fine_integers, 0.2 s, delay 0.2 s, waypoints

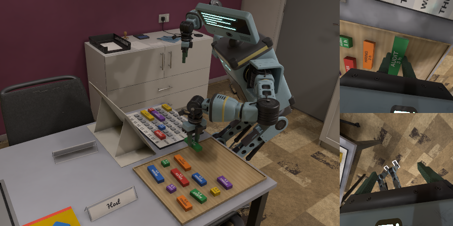R 334 -332 229, 0 1 -100, -35 -94 -1, 110. L 461 420 74, -1 0 -100, -92 -38 1, 30. Base. Camera 839 1611 945, -18 -85 -50, -98 19 4
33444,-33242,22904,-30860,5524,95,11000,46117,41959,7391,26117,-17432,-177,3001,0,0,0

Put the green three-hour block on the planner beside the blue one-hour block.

33490,-33291,22951,-30825,5401,91,11000,48434,32398,7365,26071,-17530,-140,2001,9,-6,-4
